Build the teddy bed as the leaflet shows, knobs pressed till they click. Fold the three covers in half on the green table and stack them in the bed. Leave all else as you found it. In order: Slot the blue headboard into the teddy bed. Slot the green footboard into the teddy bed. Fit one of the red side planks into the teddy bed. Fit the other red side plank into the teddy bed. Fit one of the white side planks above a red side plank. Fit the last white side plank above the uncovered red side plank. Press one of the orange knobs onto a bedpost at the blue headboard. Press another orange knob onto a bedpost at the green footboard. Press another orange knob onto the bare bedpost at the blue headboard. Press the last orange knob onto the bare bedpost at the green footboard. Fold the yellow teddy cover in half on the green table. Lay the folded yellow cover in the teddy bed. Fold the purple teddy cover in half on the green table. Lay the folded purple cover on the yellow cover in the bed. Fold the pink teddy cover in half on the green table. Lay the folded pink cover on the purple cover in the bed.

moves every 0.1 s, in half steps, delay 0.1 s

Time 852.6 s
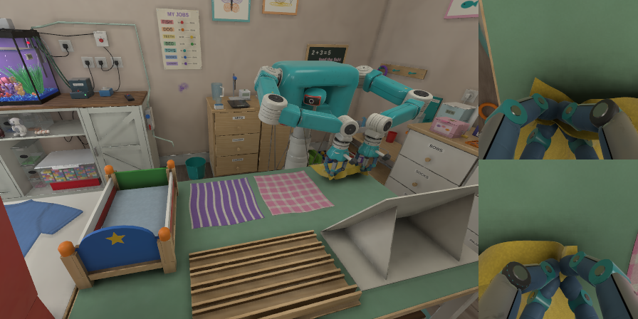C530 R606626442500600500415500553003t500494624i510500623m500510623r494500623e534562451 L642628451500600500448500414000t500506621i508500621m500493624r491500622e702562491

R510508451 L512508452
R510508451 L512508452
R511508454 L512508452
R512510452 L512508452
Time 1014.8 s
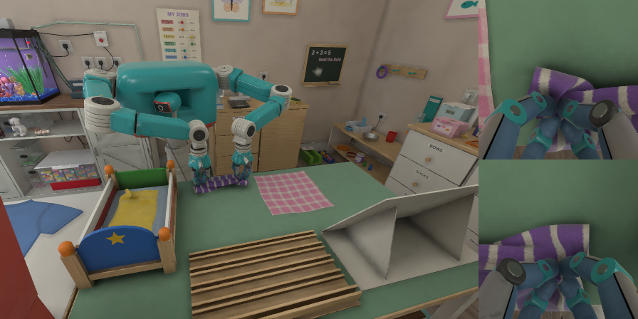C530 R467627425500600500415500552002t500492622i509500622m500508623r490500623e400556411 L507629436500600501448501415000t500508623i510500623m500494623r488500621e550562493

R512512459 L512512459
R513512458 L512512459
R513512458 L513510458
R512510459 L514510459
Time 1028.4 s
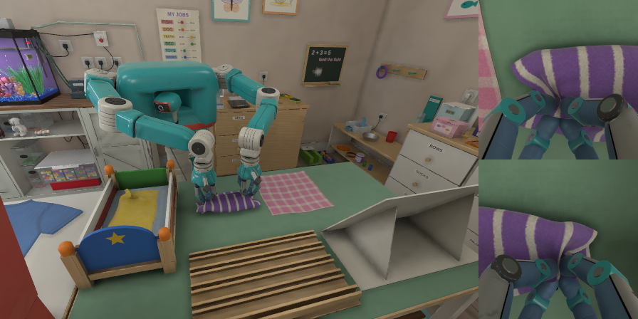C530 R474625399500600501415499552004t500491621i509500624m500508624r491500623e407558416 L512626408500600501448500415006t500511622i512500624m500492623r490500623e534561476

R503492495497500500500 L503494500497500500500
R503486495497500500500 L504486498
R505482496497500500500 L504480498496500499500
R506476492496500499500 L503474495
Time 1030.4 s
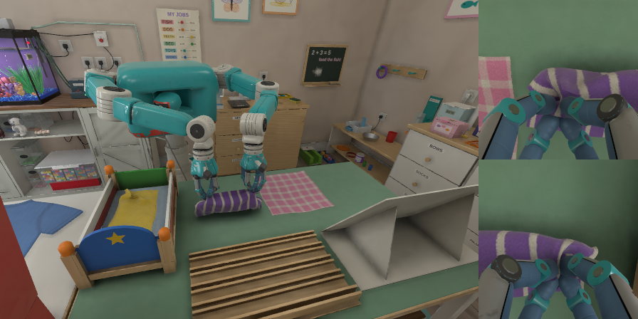C530 R478611385504598483415513551004t500491620i509500624m500508624r491500623e409549416 L515613395504599484448488415006t500511622i512500624m500492623r490500623e532554474

R508530486 L506532487
R505528496503500502500 L504528498503500500500
R501522506508502503500 L501522508506502502500
R498518516508502503500 L497518518506500502500
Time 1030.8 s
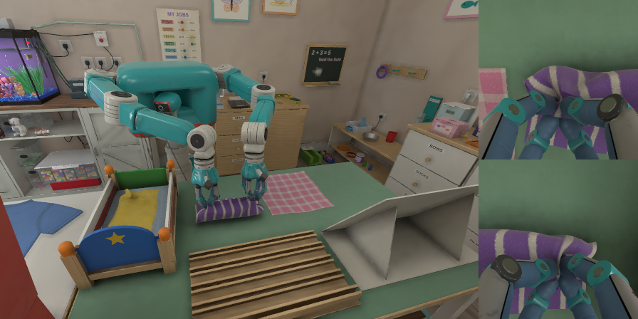C530 R478617383504599484415512551004t500491620i509500624m500508624r491500623e412554419 L516619393504599484448489415006t500511622i512500624m500492623r490500623e528557472

R498514520506500502500 L497514522506500502500
R499512519504500501500 L499512522506500502500
R500508514504500501500 L500510517
R500506507 L500506510
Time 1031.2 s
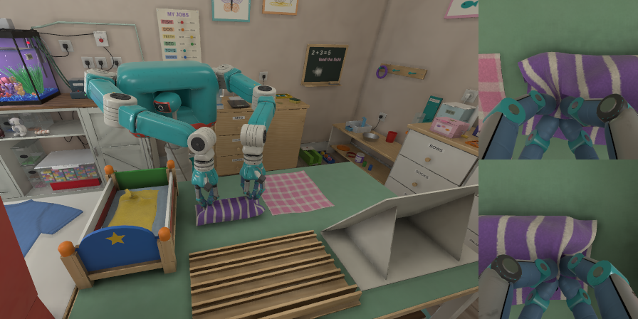C530 R477620388503599488415508552004t500491620i509500624m500508624r491500623e410555418 L515621397503599489448492415006t500511622i512500624m500492623r490500623e530558473

hold
hold
hold
R506506495 L503506495
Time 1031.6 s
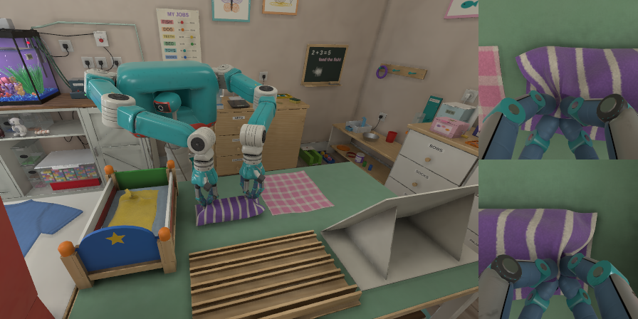C530 R477620389503599490415508552004t500491620i509500624m500508624r491500623e410555417 L514622398502599489448492415006t500511622i512500624m500492623r490500623e531558474

R506510492 L505510493502500501500
R506516492502500501500 L503514492
R506520492 L503518492503500500500
R506520495503500502500 L503520495504502501500
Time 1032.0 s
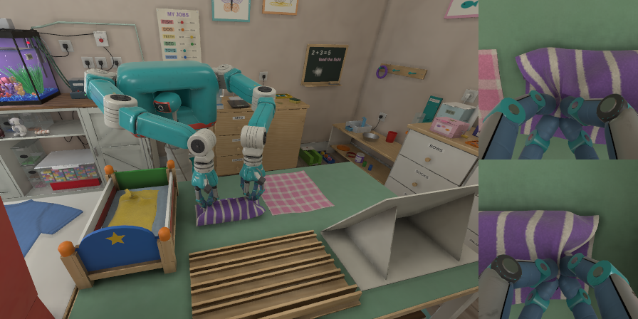C530 R477622388502599490415507552004t500491620i509500624m500508624r491500623e411556419 L515623397502599490448492415006t500511622i512500624m500492623r490500623e529559473

R504522498504500501500 L504522498
R504522505504500501500 L501522506504500501500
R501520513506500502500 L499520512506500502500
R499514519506500502500 L497514518506500502500
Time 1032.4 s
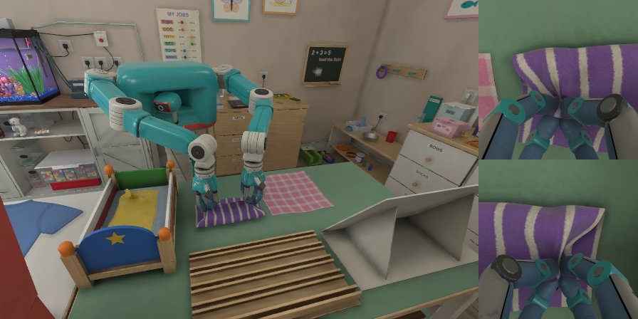C530 R477626388502600493415505552004t500491620i509500624m500508624r491500623e413559420 L515627397502600493448495415006t500511622i512500624m500492623r490500623e526561472

R498508520506500502500 L498510520507500500500
R498504520506500502500 L499508522507500500500
R501506520506500502500 L498508520506500502500
R501510513506500502500 L500510514505500503500
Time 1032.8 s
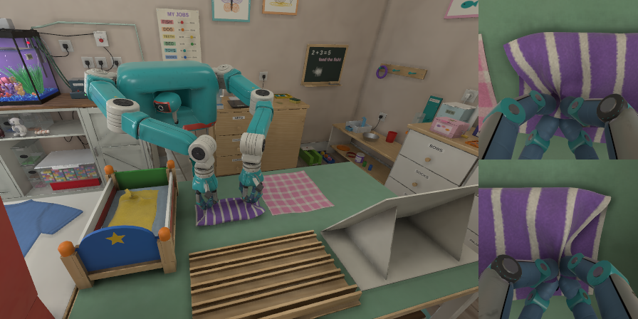C530 R476627393501600497415502552004t500491620i509500624m500508624r491500623e411559419 L514629401501600498448499415006t500511622i512500624m500492623r490500623e528562473

R503514507 L500514507
R503518502 L500520503
R502522501 L502522501
R503520500 L503518500
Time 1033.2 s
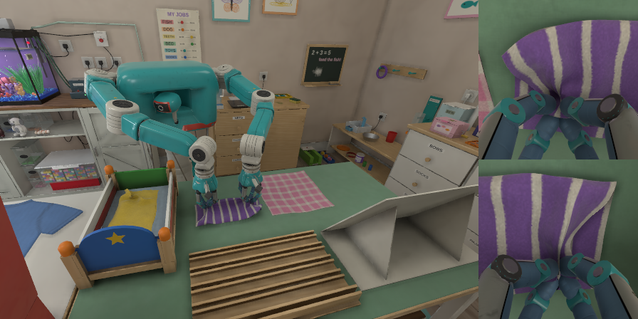C530 R476629395500600500415500552004t500491620i509500624m500508624r491500623e411561419 L513631404500600500448500415006t500511622i512500624m500492623r490500623e529563473

R504516498 L503516500
R504510498
hold
R504504498
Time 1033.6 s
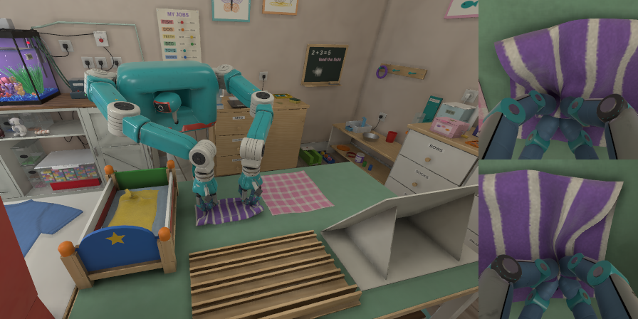C530 R475632396500600500415500552004t500491620i509500624m500508624r491500623e411562420 L513634404500600500448500415006t500511622i512500624m500492623r490500623e528565473

hold
hold
R503504502 L501504506
R501504508 L500504510
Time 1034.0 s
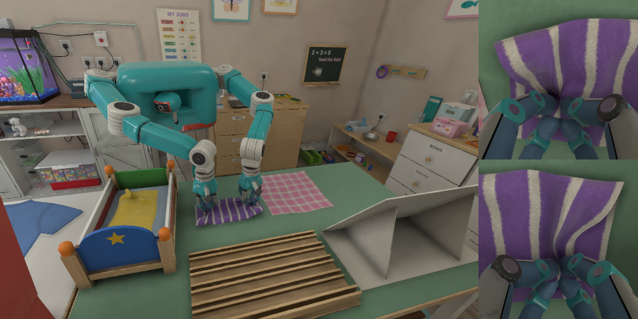C530 R475632396500600500415500552004t500491620i509500624m500508624r491500623e411562420 L513634404500600500448500415006t500511622i512500624m500492623r490500623e528565473

R500506510 L499506512
R500508510 L499508512
R501510506 L500510510
R502508504 L501510506
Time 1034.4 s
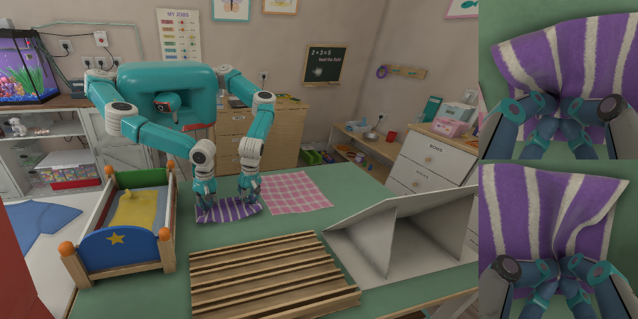C530 R475633398500600500415500552004t500491620i509500624m500508624r491500623e409562418 L512634406500600500448500415006t500511622i512500624m500492623r490500623e531565475

hold
hold
hold
R504506498
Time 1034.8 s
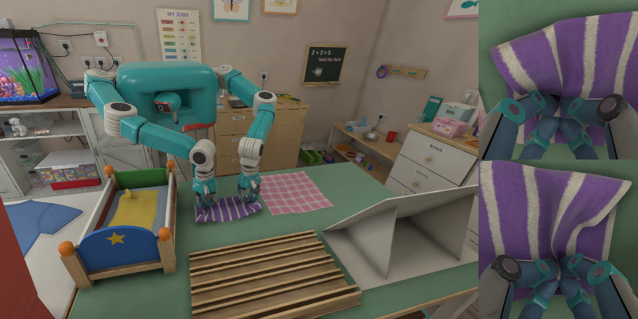C530 R475633399500600500415500552004t500491620i509500624m500508624r491500623e409562418 L512635407500600500448500415006t500512622i512500624m500492623r490500623e531565475

hold
hold
R504506498 L503506500
hold
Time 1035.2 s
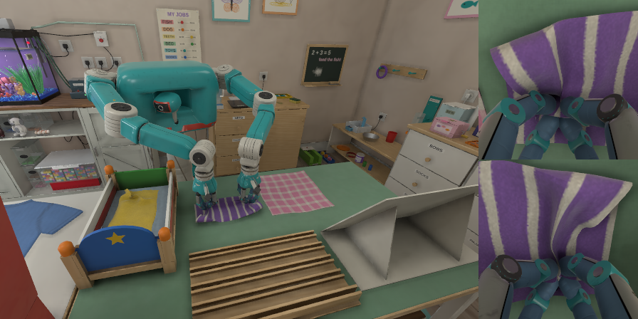C530 R475633399500600500415500552004t500491620i509500624m500508624r491500623e409563418 L512635407500600500448500415006t500512622i512500624m500492623r490500623e531565475

hold
R503506500 L503506502
R502506504 L501506506
R500506510 L500504510
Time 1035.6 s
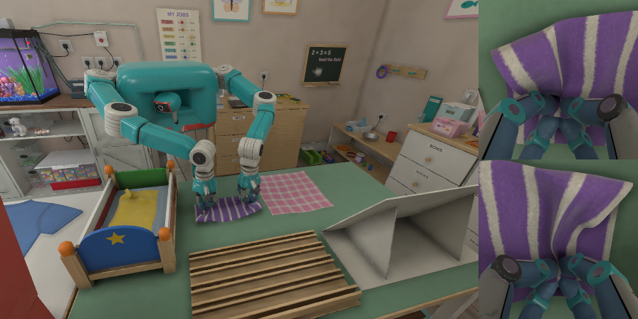C530 R475634399500600500415500552004t500491620i509500624m500508624r491500623e409563418 L512635407500600500448500415006t500512622i512500624m500492623r490500623e531565476

R500506514 L500506514
R500506517 L499506519
R498506520 L497506522
R495506524 L495504524
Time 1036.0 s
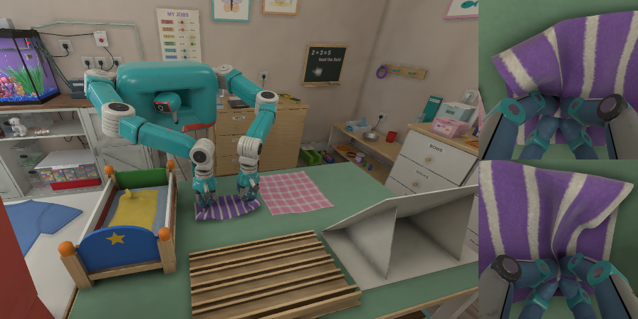C530 R474634402500600500414500552004t500491620i509500624m500508624r491500623e407562417 L511635410500600500448500415006t500512622i512500624m500492623r490500623e534565478

R497506525 L497504525
R497506525 L497506525
R497506525 L497506525
R497506522 L497506522
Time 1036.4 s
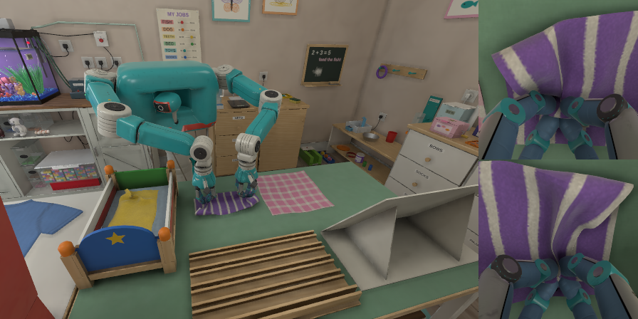C530 R473634407500600500415500552004t500491620i509500624m500508624r491500623e405561415 L510635416500600500448500415006t500512622i512500624m500492623r490500623e539565481

R498506520 L498506520
R498506516 L498506516
R500506510 L499506512
R501506506 L501504506
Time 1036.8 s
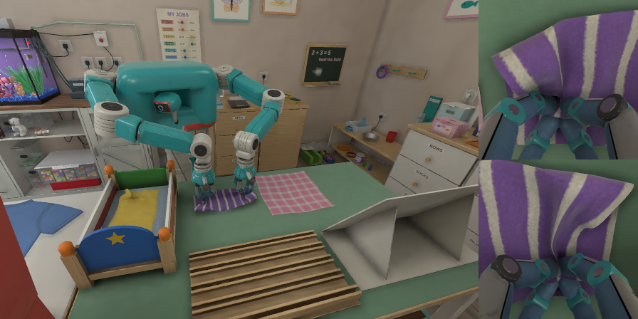C530 R472634412500600500414500552004t500491620i509500624m500508624r491500623e404561414 L509635420500600500448500415006t500512622i512500624m500492623r490500623e542565484

hold
hold
hold
R502500501 L502500501
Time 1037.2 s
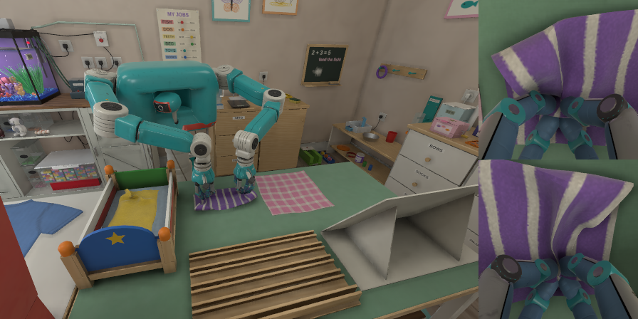C530 R471634413500600500415500552004t500491620i509500624m500508624r491500623e403561414 L509635421500600500448500415006t500512622i512500624m500492623r490500623e542565484

R502494504 L502494504
R501492508 L501492508
R499494512 L499494512
R499498512 L498500513
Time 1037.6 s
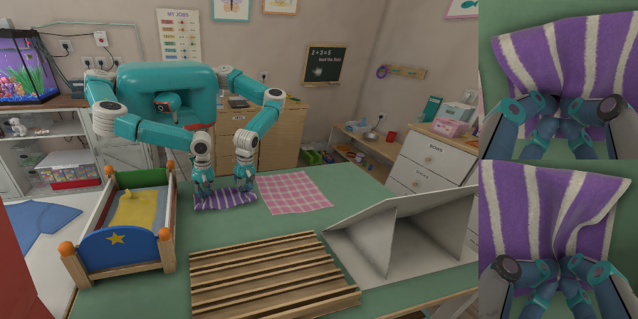C530 R471632414500600500415500552004t500491620i509500624m500508624r491500623e403560414 L509633422500600500448500415006t500511622i512500624m500492623r490500623e543564485

R501502508m500473481 L499502512m500522484
R502502504t500504497i484500488m500483488r514500490 Lt500493495i482500488m500513490r515500489
Rt500492501i503500497m500503497r496500498 Lt500506500i500500497m500495498r497500498
Rt500483502i517500499m500517499r483500500 L503502500t500515501i514500499m500482500r484500500
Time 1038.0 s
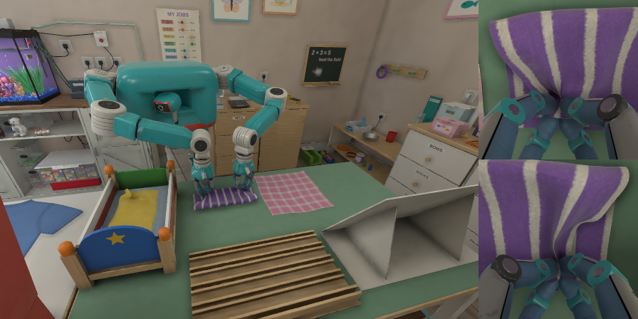C530 R471632416500600500415500552004t500491621i509500624m500509624r491500623e403559413 L508633424500600500448500415006t500512621i512500624m500492623r490500623e544563486

Rt500481503i519500500m500519500r481500501 Lt500516502i516500500m500480501r482500501
Rt500487502i518500501m500518501r482500502 Lt500513502i515500501m500483502r484500501
Rt500495501i509500501m500509501r491500501 Lt500505501i508500501m500492501r492500501
Ri502500500m500503500r497500500 Lt500501500i503500500r498500500
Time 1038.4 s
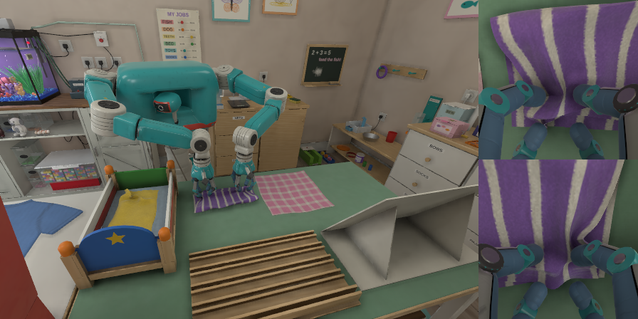C530 R470631416500600500415500552038t500473623i525500623m500524623r475500623e402559413 L508633425500600500448500415039t500527623i525500623m500475623r475500623e544563486

Lt500499500
R503502500r501500500
R503496500 L501496498
R504486498 L501488498
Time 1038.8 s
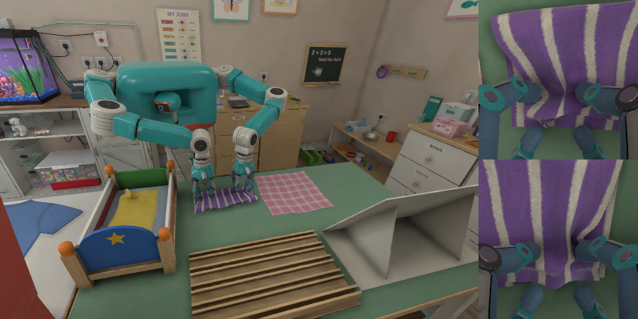C530 R470631416500600500415500552042t500472623i528500623m500527623r472500623e402559413 L508633424500600500448500415042t500528623i528500623m500473623r473500623e544563486

R504478498 L503478500
R503470500 L503472500
R503466500 L503468500
R504466501 L503466500
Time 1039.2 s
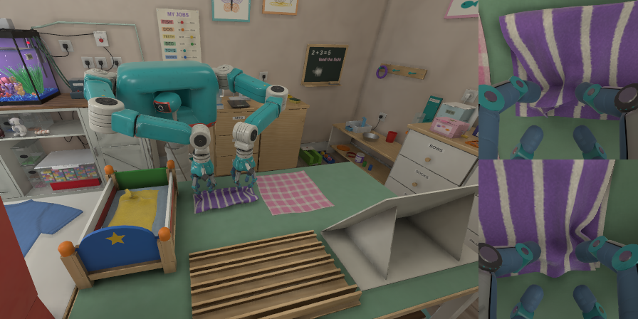C530 R470626416500600500414500552042t500472623i527500623m500527623r473500623e402556412 L508628424500600500448500415042t500527623i528500623m500473623r473500623e545561486

R504468498 L503468500500500500500
R502474497497500500500 L503474500498500499500
R504478491494500498500 L505478493494500498500
R506480485491500499500 L508480486491500499500
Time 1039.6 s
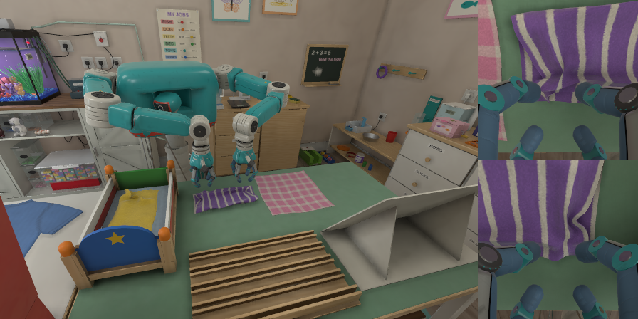C530 R470619416500600499414501552042t500472623i527500623m500527623r473500623e401552412 L508620424500600499448500415042t500527623i528500623m500473623r473500623e546557487

R506482475491500499500 L511482478491500499500
R504484466490500498500 L514484470490500498500
R506486457490500498500 L517486463490500498500
R505490455491500499500 L519488459490500498500
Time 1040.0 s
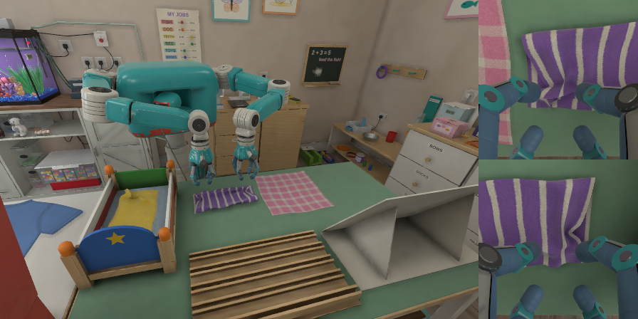C530 R471614411502600492415506552042t500472623i527500623m500527623r473500623e401548411 L510615420502600492448494415042t500527623i528500623m500473623r473500623e547554487

R506494453491500499500 L519492459491500499500
R507496456491500499500 L517498463494500498500
R507498466494500498500 L514500470494498498500
R506502477496500499500 L509502480
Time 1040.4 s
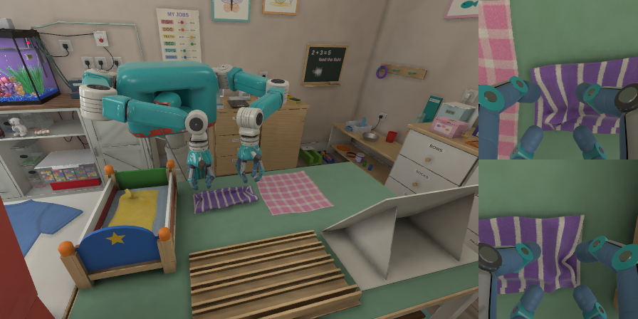C530 R471611401503599485415511551042t500472623i527500623m500527623r473500623e400546411 L513613411504599486448490415042t500527623i528500623m500473623r473500623e544553484

R504504488 L506502487497500500500
hold
R504502498
hold
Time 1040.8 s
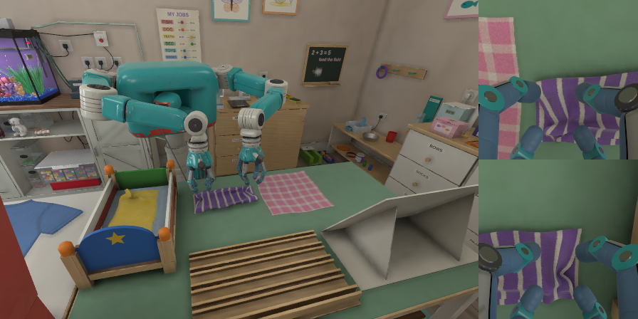C530 R472611398504598483415512551042t500472623i527500623m500527623r473500623e400546411 L514612408504599484448488415042t500527623i528500623m500473623r473500623e543553483

R504504498
R502510497503500500500 L504510501503500500500
R502516494504500501500 L506516499504500501500
R501522488506498502500 L505524496506498502500
